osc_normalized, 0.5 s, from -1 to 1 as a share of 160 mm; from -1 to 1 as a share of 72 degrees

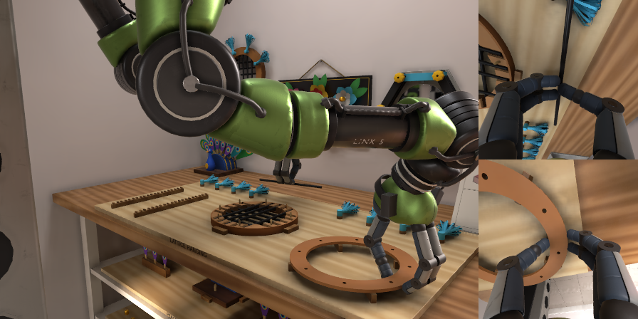R 365 -333 776, 0 0 -100, -17 -98 0, 25, tips 0 -21 145, 12 21 147, -12 21 147. L 648 91 802, 1 0 -100, 98 20 1, 0, tips 0 8 129, 12 -6 131, -12 -6 131. Base. Camera -181 -543 1048, 70 70 -17, 70 -71 -2

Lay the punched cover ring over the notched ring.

[-0.002, -0.004, 0.054, 0.000, 0.000, 0.000, 0.89, 0.000, 0.143, -0.076, 0.000, -0.111, -0.051, 0.000, -0.117, -0.051, -0.553, -0.187, 0.003, -0.015, 0.008, 0.519, 0.99, 0.000, -0.006, -0.006, 0.000, 0.006, -0.006, 0.000, 0.006, 0.000, 0.000, 0.000, 0.000]
